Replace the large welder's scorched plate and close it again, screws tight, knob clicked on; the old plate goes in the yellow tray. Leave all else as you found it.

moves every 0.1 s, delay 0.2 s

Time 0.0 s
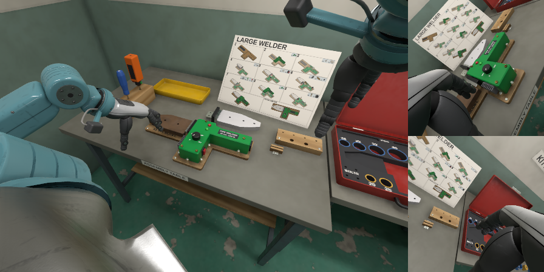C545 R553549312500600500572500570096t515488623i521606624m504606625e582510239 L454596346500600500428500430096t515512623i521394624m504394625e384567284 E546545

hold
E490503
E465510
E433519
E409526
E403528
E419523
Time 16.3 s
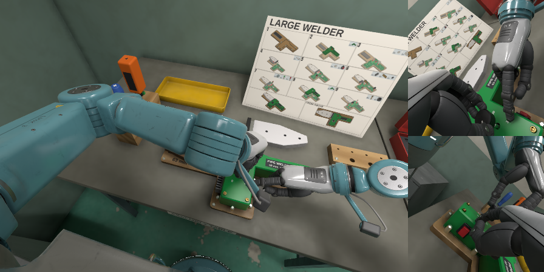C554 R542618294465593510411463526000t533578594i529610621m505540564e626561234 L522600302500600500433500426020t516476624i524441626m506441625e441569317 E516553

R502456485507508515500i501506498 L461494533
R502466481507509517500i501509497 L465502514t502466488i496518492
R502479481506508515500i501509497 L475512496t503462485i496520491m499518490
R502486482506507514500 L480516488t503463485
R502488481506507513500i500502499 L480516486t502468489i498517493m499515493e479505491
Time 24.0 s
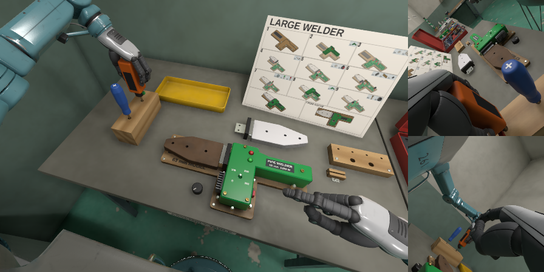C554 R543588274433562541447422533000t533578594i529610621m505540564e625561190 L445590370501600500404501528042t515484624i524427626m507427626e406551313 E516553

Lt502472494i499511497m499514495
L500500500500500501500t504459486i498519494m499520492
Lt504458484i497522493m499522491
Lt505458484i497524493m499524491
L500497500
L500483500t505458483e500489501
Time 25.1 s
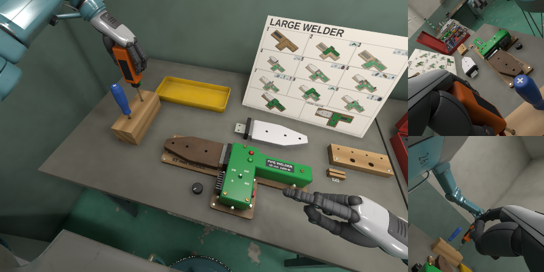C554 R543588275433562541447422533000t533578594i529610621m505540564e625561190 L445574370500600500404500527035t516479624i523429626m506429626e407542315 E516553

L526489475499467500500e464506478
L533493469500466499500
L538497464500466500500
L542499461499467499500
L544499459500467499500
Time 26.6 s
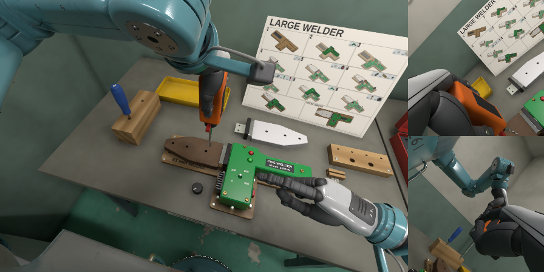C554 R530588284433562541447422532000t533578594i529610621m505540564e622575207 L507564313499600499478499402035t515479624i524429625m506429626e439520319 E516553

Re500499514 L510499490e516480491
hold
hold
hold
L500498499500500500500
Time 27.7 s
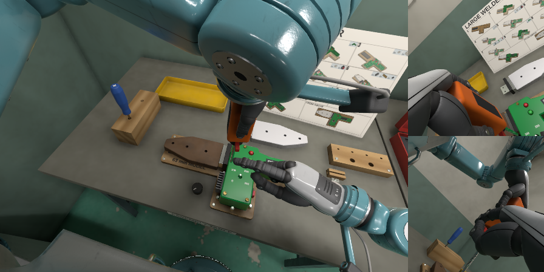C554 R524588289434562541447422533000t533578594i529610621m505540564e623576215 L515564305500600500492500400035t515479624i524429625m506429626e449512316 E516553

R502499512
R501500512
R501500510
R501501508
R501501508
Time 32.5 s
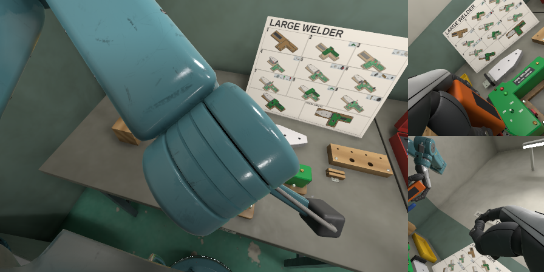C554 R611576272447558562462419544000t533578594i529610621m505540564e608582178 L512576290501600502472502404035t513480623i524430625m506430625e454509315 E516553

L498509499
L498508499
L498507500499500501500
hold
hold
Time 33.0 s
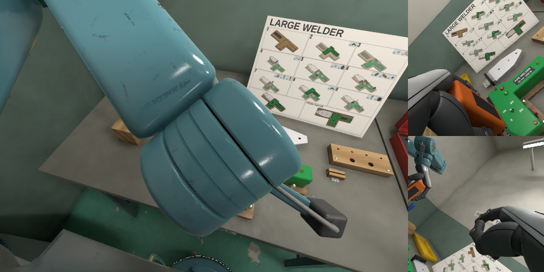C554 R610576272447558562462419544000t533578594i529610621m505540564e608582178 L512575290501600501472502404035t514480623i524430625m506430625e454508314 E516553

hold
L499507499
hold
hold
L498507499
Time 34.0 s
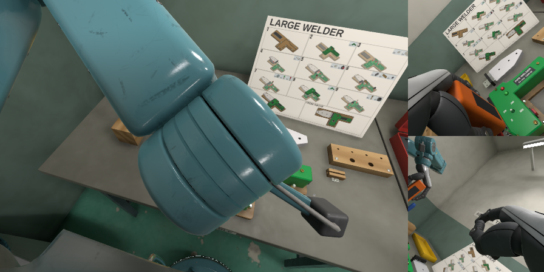C554 R610576272447558562462419544000t533578594i529610621m505540564e608582178 L512575290501600501472502404035t514480623i524430625m506430625e454508314 E516553

hold
hold
hold
L498507499
hold
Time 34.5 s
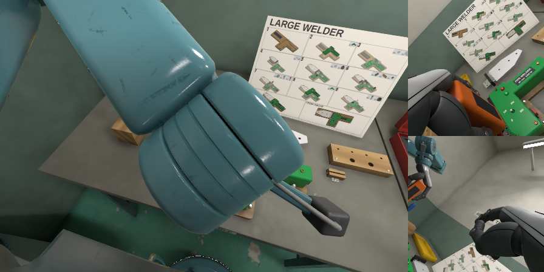C554 R610576272447558562462419544000t533578594i529610621m505540564e608582178 L512575290501600501472501404035t514480623i524430625m506430625e453508314 E516553

hold
hold
L499507500
hold
hold
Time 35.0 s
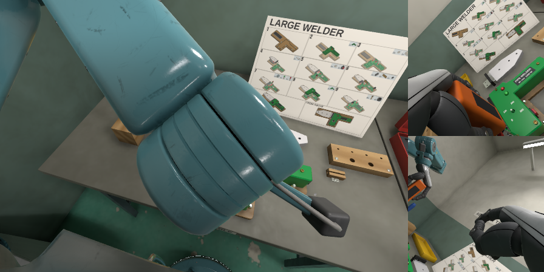C554 R610576272447558562462419544000t533578594i529610621m505540564e608582178 L512574290501600501472502404035t514480623i524430625m506430625e453508314 E516553

hold
hold
hold
hold
hold
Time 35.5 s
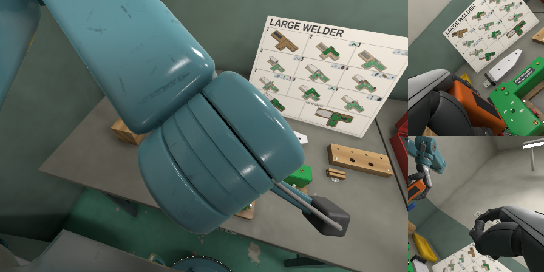C554 R610576272447558562462419544000t533578594i529610621m505540564e608582178 L512574290501600501472501404035t514480623i524430625m506430625e453508314 E516553

hold
L500502499
L502498499
L504496499
L506494498
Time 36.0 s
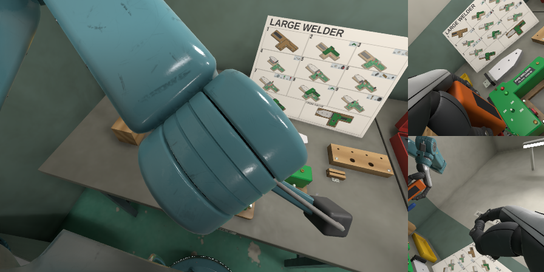C554 R610576272447558562462419544000t533578594i529610621m505540564e608582177 L512574290500600501472501404035t514480623i524430625m506429625e454508314 E516553

L508492497
L510491497
L514491496
L518492495500500499500
L521497494
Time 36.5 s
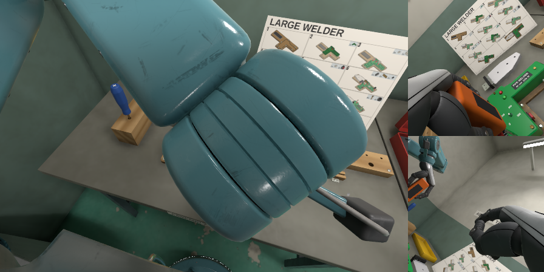C554 R610575272447558562462419544000t533578594i529610621m505540564e608582177 L517571288500600501472501404035t514480623i524430625m506430625e458506312 E516553

L519503494
L512506497500500499500
L504505499
L500503500
hold
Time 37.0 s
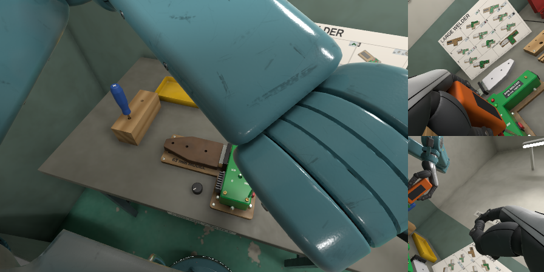C554 R610576272447558562462419544000t533578594i529610621m505540564e608582178 L525572286501600501472501404035t514480623i524430625m506430625e465507310 E516553

hold
hold
L499500500
L499503500
L499507500
L499510500
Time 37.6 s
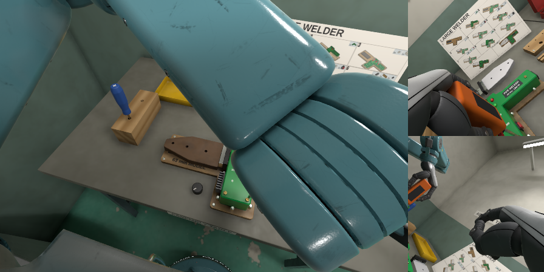C554 R610576272447558562462419544000t533578594i529610621m505540564e608582178 L525573286501600501472501404035t514480623i524430625m506430625e465508310 E516553

L500512500
L500514500
L499517500
L499514500
L498511500
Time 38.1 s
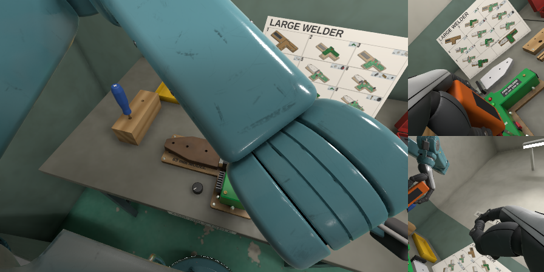C554 R610576272447558562462419544000t533578594i529610621m505540564e608582178 L525576287502600502472502404035t513480623i524430625m506429625e466510311 E516553

L498509500
L498508500
L499508500500500501500
hold
L499507499
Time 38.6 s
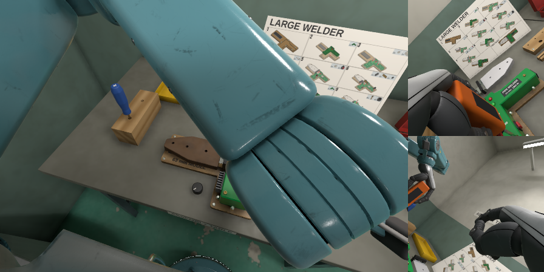C554 R610576272447558562462419544000t533578594i529610621m505540564e608582178 L525575287502600501472502404035t513480623i524430625m506429625e466509311 E516553

hold
hold
hold
hold
hold
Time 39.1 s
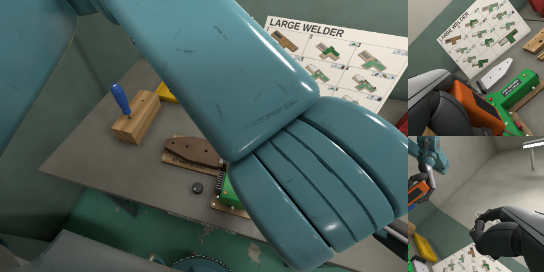C554 R610576272447558562462419544000t533578594i529610621m505540564e608582178 L525575286502600502472502404035t513480623i524430625m506429625e466509311 E516553

L499507500
hold
hold
hold
hold
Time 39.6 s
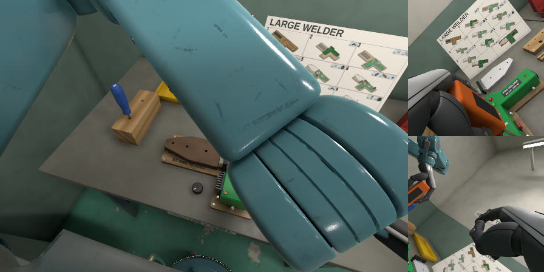C554 R610576272447558562462419544000t533578594i529610621m505540564e608582178 L525575286502600502472502404035t513480623i524430625m506429625e466509311 E516553

hold
hold
L499507500
hold
hold
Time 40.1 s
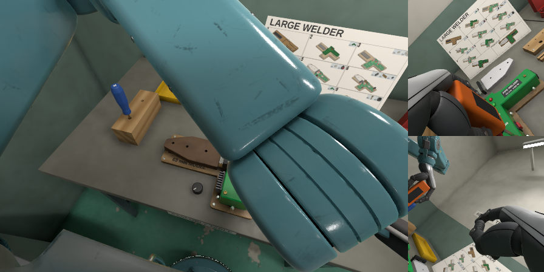C554 R610576272447558562462419544000t533578594i529610621m505540564e608582178 L525575286502600502472502404035t513480623i524430625m506429625e466509311 E516553

hold
hold
hold
L499507500
hold
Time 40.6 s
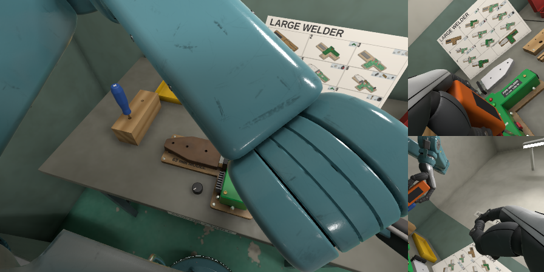C554 R610576272447558562462419544000t533578594i529610621m505540564e608582178 L525575286502600502472502404035t513480623i524430625m506429625e466509311 E516553

hold
hold
hold
hold
hold
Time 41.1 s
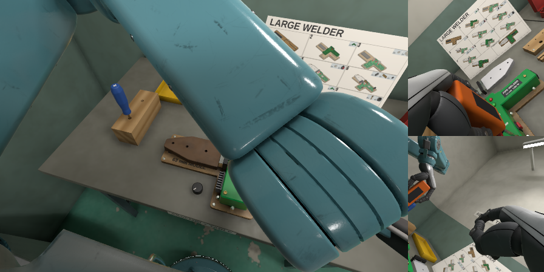C554 R610576272447558562462419544000t533578594i529610621m505540564e608582178 L525575286502600502472502404035t513480623i524430625m506429625e466509311 E516553

hold
hold
L500502500
L501498500
L504496501
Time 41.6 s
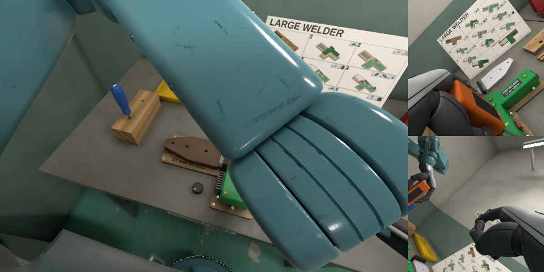C554 R610576272447558562462419544000t533578594i529610621m505540564e608582178 L525574286502600501472502404035t513480623i524430625m506429625e466509311 E516553

L506494502
L507492504
L510491506
L518492509
L528494513
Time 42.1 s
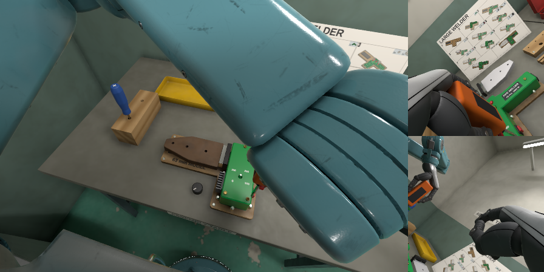C554 R610575272447558562462419544000t533578594i529610621m505540564e608582177 L528571288501600501472501404035t513480623i524430625m506429625e467508310 E516553

L539496518
L547496523
L550498525
L550500524
L543502520e526519491
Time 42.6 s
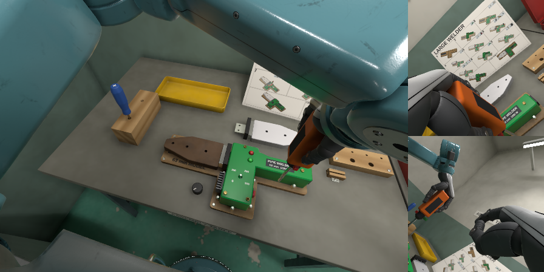C554 R610576272447558562462419544000t533578594i529610621m505540564e608582178 L549570298500600501472501404035t513480623i524430625m506429625e477512306 E516553

L532503515
L518505509
L506505503
hold
L500501500501500499500
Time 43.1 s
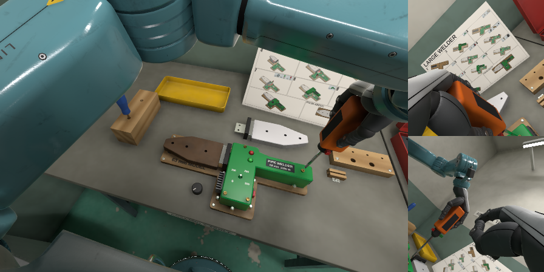C554 R610575271447558562462419544000t533578594i529610621m505540564e608581177 L564571305501600501472501404035t514480623i524430625m506429625e486518302 E516553

hold
hold
hold
L499502500
L499506499
L500509499
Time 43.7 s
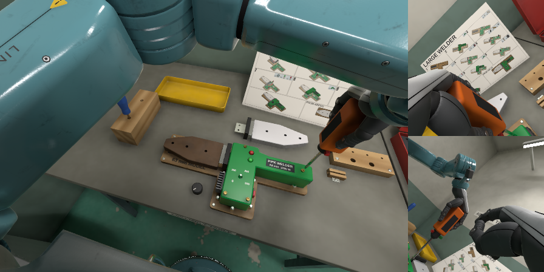C554 R610575271447558562462419544000t533578594i529610621m505540564e608581177 L564572305502600502472502404035t514480623i524430625m506429625e486518303 E516553

L501511500
L500514500
L500518500
L499516500
L499513500
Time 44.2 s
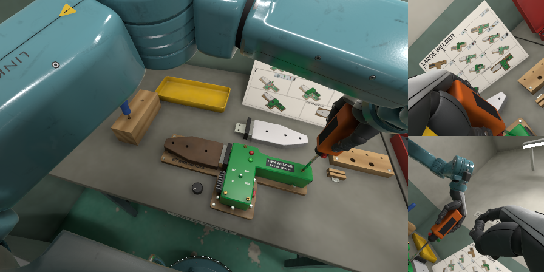C554 R610575272447558562462419544000t533578594i529610621m505540564e608582178 L564575305503600503472503404035t513480623i524430625m506429625e487520304 E516553

L500511499
L500510499
L500509499
hold
L499508500
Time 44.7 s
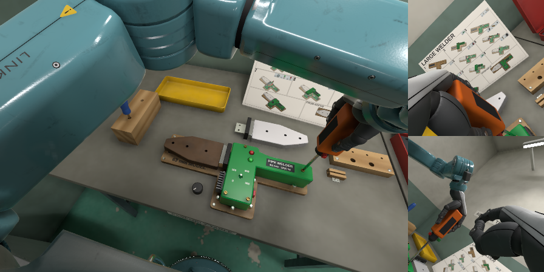C554 R610575272447558562462419544000t533578594i529610621m505540564e608582178 L564575305502600502472503404035t513480623i524430625m506429625e486520303 E516553

hold
hold
L500509499
hold
L500508499
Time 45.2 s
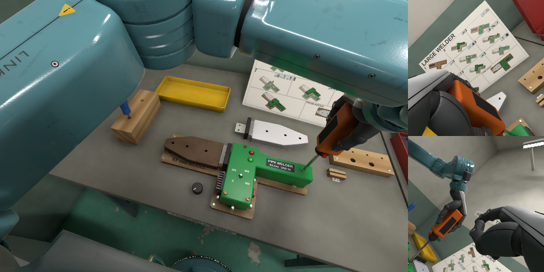C554 R610575272447558562462419544000t533578594i529610621m505540564e608581178 L564574305502600502472503404035t513480623i524430625m506429625e486520303 E516553

hold
hold
hold
hold
hold
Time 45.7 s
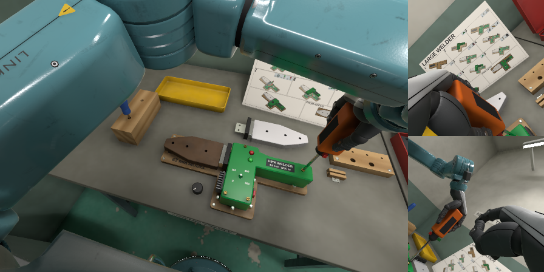C554 R610575272447558562462419544000t533578594i529610621m505540564e608581178 L564574305502600502472503404035t513480623i524430625m506429625e486520303 E516553

hold
L500509500
hold
hold
L499508499
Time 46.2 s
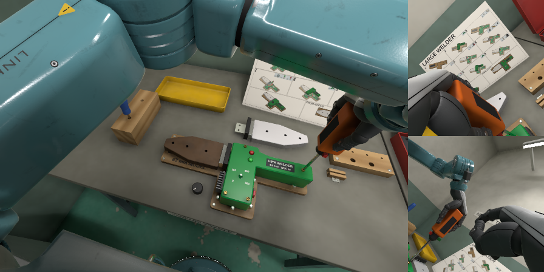C554 R610575272447558562462419544000t533578594i529610621m505540564e608581178 L564574305502600502472503404035t513480623i524430625m506429625e486520303 E516553

hold
L500509500
hold
hold
hold
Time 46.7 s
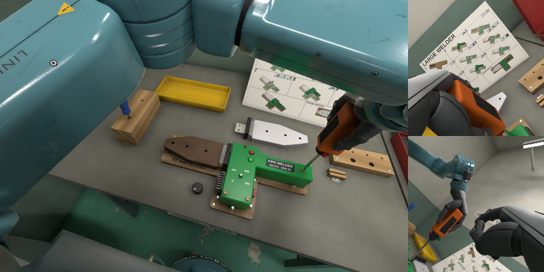C554 R610575272447558562462419544000t533578594i529610621m505540564e608581178 L564574305502600502472503404035t513480623i524430625m506429625e486520303 E516553

hold
hold
hold
hold
hold
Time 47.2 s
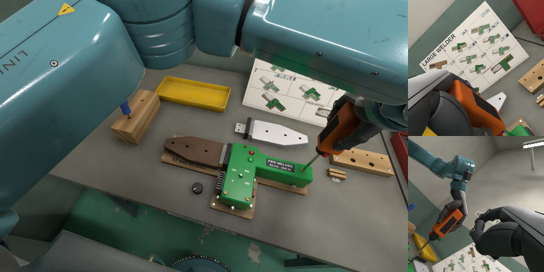C554 R610575272447558562462419544000t533578594i529610621m505540564e608581178 L564574305502600502472503404035t513480623i524430625m506429625e486520303 E516553

hold
L499503500
L498498500e498502502
L497496502e497505504
L495494503e496505505
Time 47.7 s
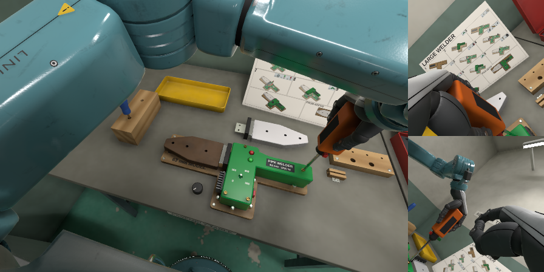C554 R610575271447558562462419544000t533578594i529610621m505540564e608581177 L563574305502600502472502404035t513480623i524430625m506429625e486520303 E516553

L493492504
L490492506
L477492512
L463493519
L450495528e449495525
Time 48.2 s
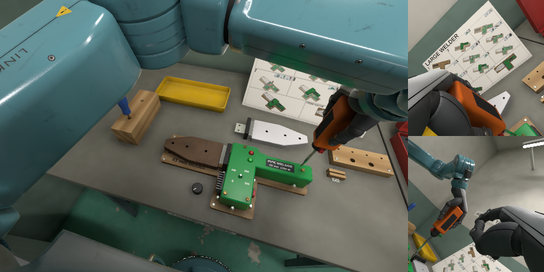C554 R610575272447558562462419544000t533578594i529610621m505540564e608582178 L559571307502600502472502404035t513480623i524430625m506429625e480521308 E516553

L443498532e441498524
L446501529e443502519
L457504522499500500500e454504512
L477506512e473503506
L493505504
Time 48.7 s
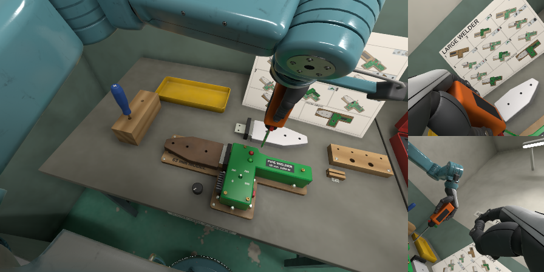C554 R610576272447558562462419544000t533578594i529610621m505540564e608582178 L533570322502600502472503404035t513480623i524430625m506429625e452521319 E516553

L500503500
hold
hold
hold
L500500500
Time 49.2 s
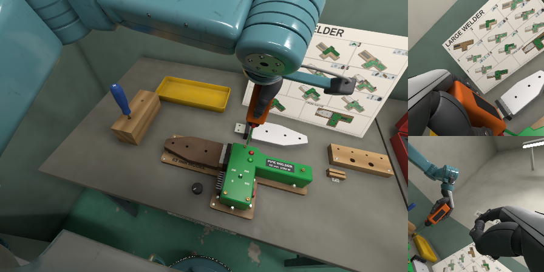C554 R610576272447558562462419544000t533578594i529610621m505540564e608582177 L529572324502600501472502404035t513480623i524430625m506429625e450522319 E516553

L499501501
L498503501
L498506501
L499509500
L500511500
L500513500
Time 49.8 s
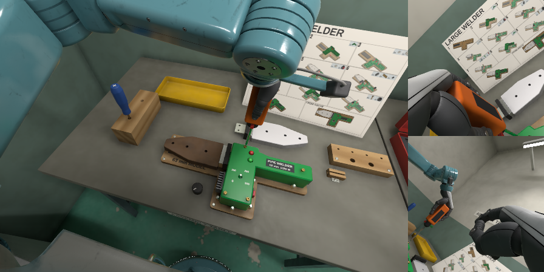C554 R610576272447558562462419544000t533578594i529610621m505540564e608582177 L528574324502600501472502404035t513480623i524430625m506429625e449523320 E516553

L500517500
L499518500
L499516500
L499513500
L499512500
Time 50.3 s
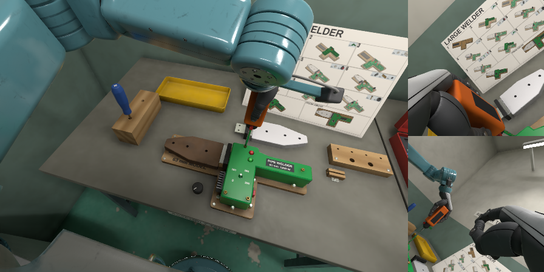C553 R610576272447558562462419544000t533578594i529610621m505540564e608582178 L529576325503600502472503404035t512480623i524430625m506429625e449524321 E516553

L499510500
hold
L499509500
hold
L499508499
